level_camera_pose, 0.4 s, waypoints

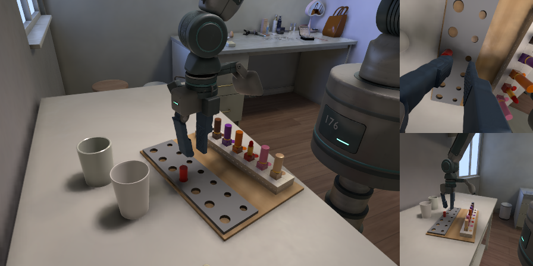R 9 330 512, 1 100 0, 80 -1 60, 25. Base. Camera 419, 1 50 87, 100 -3 0
R502583378501600500580499560025 B500500500

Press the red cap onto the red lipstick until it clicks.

R495588373500600500580500560025
